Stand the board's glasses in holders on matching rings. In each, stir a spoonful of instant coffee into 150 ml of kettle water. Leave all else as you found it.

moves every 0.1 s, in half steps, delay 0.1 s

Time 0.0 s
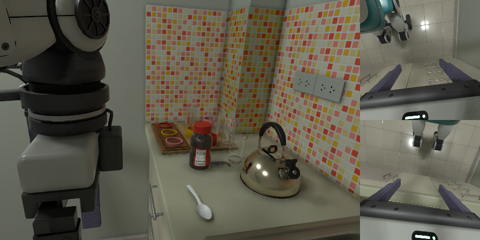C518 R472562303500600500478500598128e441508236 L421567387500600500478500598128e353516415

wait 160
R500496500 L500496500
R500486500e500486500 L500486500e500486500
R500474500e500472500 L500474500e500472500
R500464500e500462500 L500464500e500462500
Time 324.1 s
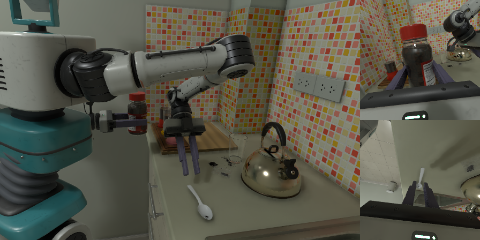C518 R512593408518574435596501527025e530505394 L468575483596500528528500404074e333582491

hold
hold
hold
hold
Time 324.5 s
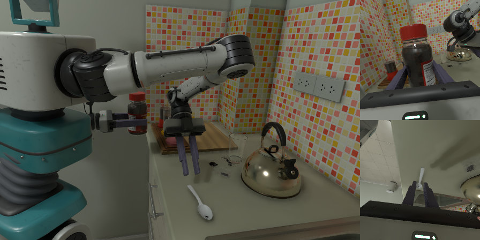C518 R512593408518574435596501527025e530505394 L468575483596500528528500404074e333582491

hold
hold
hold
hold
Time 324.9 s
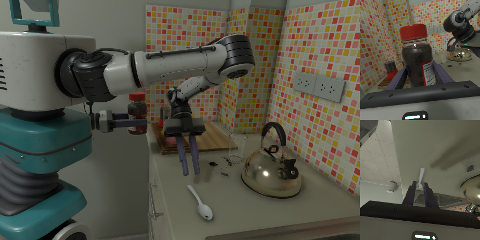C518 R512593408518574435596501527025e530505394 L468575483596500528528500404074e333582491

hold
R500512500
R502528499e503520503
R504540499e505534502
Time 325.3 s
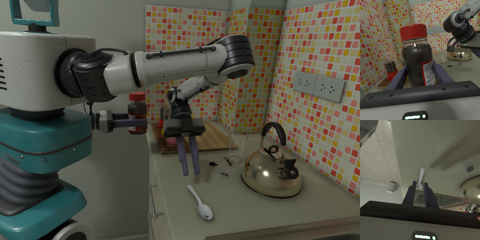C518 R512594408518574435596501527025e530506394 L468575483596500528528500404074e333582491

R502546499e503530509
R500538500e502522510
R500526500e501522504
hold
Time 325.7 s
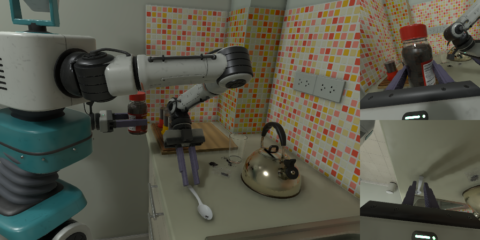C518 R513602408518574435596501527025e531512396 L469575483596500528528500404074e333582491

R500504500
hold
hold
hold
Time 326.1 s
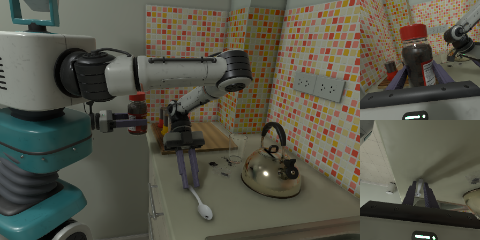C518 R513605408518574435596501527025e531514396 L468575483596500528528500404074e333582491

hold
R500504500
R500506500
R500508500
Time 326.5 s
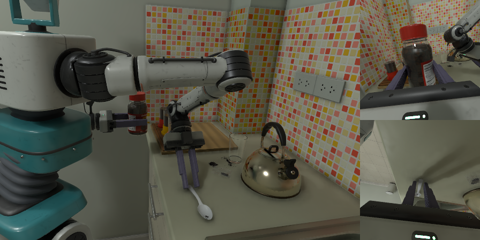C518 R513605408518574435596501527025e531514396 L468575483596500528528500404074e333582491

R500512500
R500500500
hold
hold
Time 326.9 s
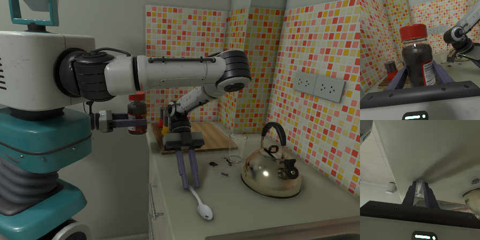C518 R513605408518574435596501527025e531514397 L468575483596500528528500404074e333582491

hold
hold
hold
R500500500500500500475
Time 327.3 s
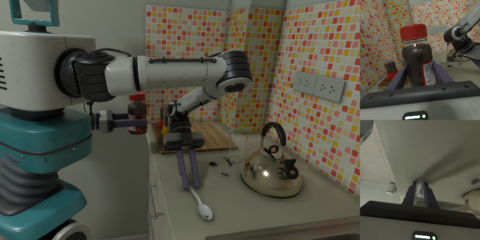C518 R513605408518574435596501528025e531514396 L468575483596500528528500404074e333582491

hold
hold
hold
hold
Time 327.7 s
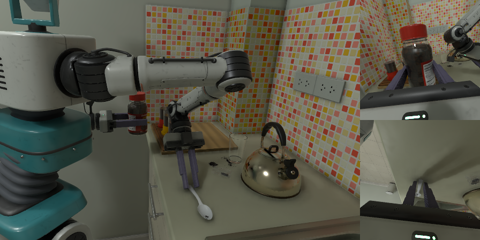C518 R513605408518574435596501527012e531514396 L468575483596500528528500404074e333582491

hold
hold
hold
hold
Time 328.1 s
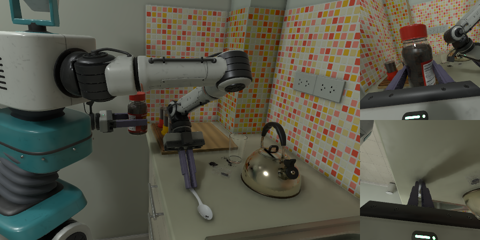C518 R513605408518574435596501527009e531514396 L468575483596500528528500404074e333581491

hold
hold
hold
hold
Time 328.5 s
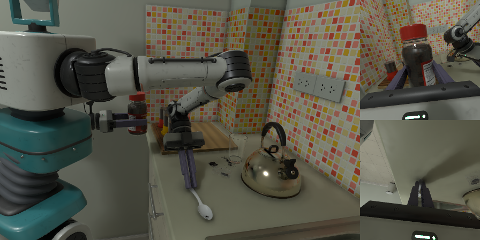C518 R513605408518574435596501528009e531514396 L468575483596500528528500404074e333582491

hold
R499494498 L498498505500496500500
R500482500502500499500 L497496514500490500500
R499466509503500497500 L492498524500482500500
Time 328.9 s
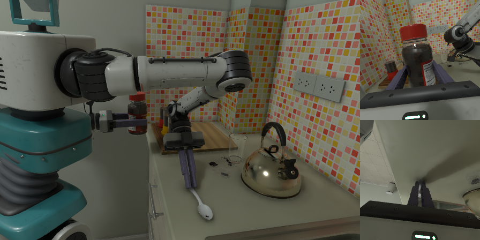C518 R513605408518574435596501528009e531514396 L468575484596500529529500404074e333582490

R496452518506504493500 L489502534500474500500
R492438537511506489500 L487510545500468500500
R489428551515510484500 L487520550500464500500
R485426563518512480500 L484528553500460500500
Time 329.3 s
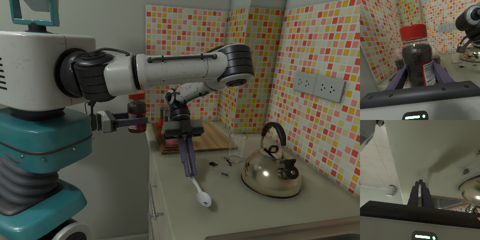C518 R512594413520577440597495525009e530509394 L466576491589500546546500411074e336586485

R486426571522514479500e486452531 L483532551500462500500
R486428578525514480500 L484530544500466500500
R485428580525514480500 L484524538500470500500e527512475
R483430581526516479500 L490518525498480501500
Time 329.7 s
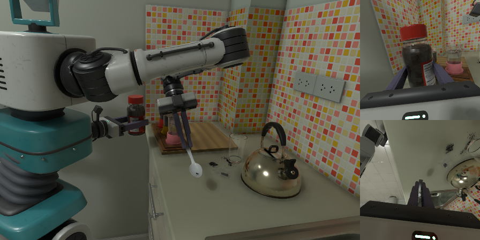C518 R509580426526582449597478514009e528499400 L463582501574500567567500426074e342592475

R483432581528518479500e465436539 L495510515498488501500
R484436583529518481500e460432536 L496502508500494500500
R483436587531516480500
R482438590532516482500
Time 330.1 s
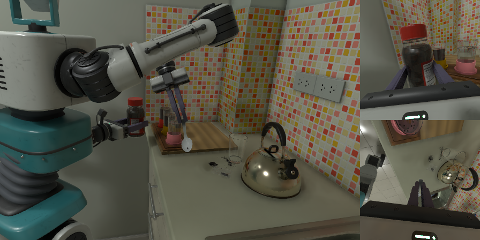C518 R505562447535587465592461493009e521486409 L461585506564500577577500436074e345593472

R482440590534518483500
R483444592536520482500
R482448594536520482500
R481452597537518484500
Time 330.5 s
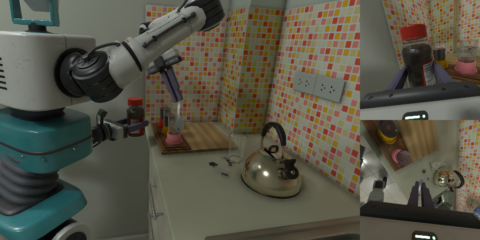C518 R501550464542588480584454472009e512478417 L461585506564500577577500436074e345593472

R482454601539518485500
R480456601542520487500e450476538
R479460604542520487500e446480539
R480466606545520488500e450488542
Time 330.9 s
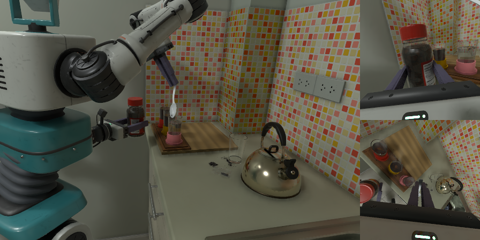C518 R497540487551586498572456447009e502473426 L461585506564500577577500436074e345593472

R480472606545518490500
R478478606546518491500
R478484606546518491500
R481488597544516492500
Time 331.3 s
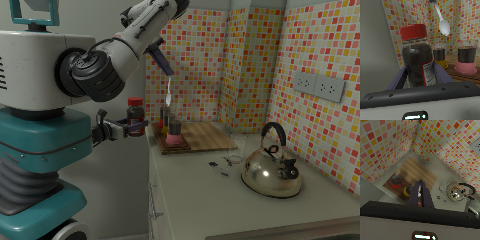C518 R491532513560578519557476422009e490472436 L461585506564500577577500436074e345592472

R484492583538512494500e466522536
R488498560526508497500
R494500536516504498500
R497500516
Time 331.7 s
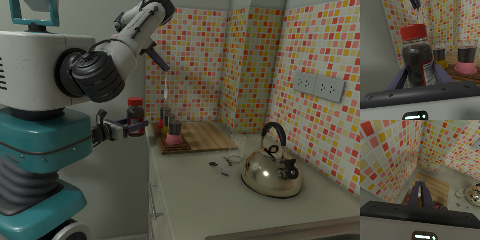C518 R488530530565569532548495413009e481476445 L461585506564500577577500436074e345593472

R499500503503500501500
hold
hold
R500500500
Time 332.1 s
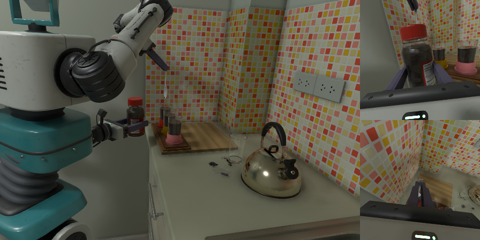C518 R487530533566567535547500412009e480476445 L461585506564500577577500436074e345593472

hold
hold
hold
hold
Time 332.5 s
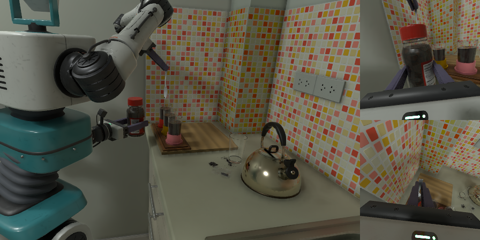C518 R487530533566567535547500412009e480476445 L461585506564500577577500436074e345593472

hold
hold
hold
hold
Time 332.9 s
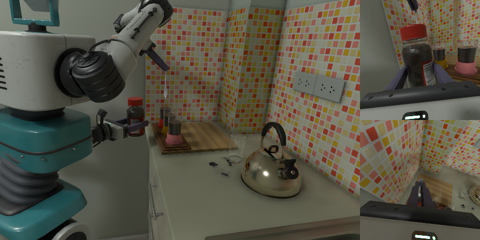C518 R487530533566567535547500412009e480477445 L461585506564500577577500436074e345593472

hold
hold
hold
hold
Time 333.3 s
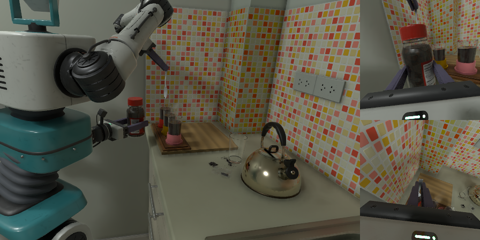C518 R487530533566567535547500412009e480477445 L461585506564500577577500436074e345593472

hold
hold
hold
hold
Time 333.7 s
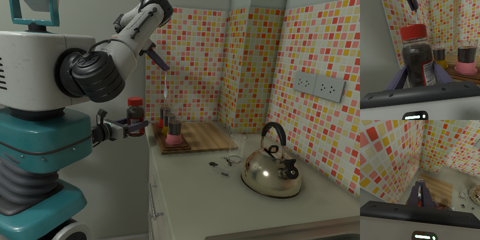C518 R487530533566567535547500412009e480477445 L461585506564500577577500436074e345593472

hold
hold
hold
hold
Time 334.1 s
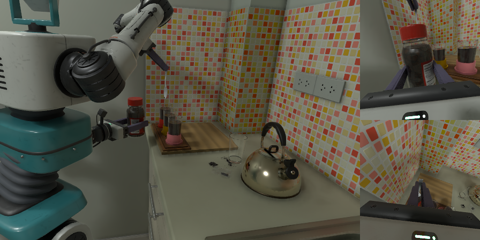C518 R487530533566567535547500412009e480477445 L461585506564500577577500436074e345593472

hold
R500508500
R500518500
R500532500
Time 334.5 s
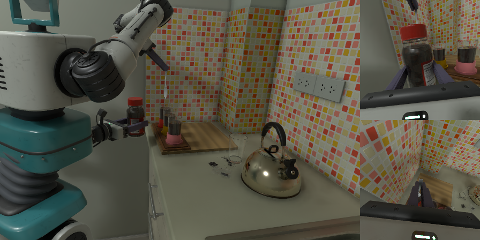C518 R487530533566567535547500412009e481477446 L461585506564500577577500436074e345593472

R499546498
R500558500
R500564500
R499568498
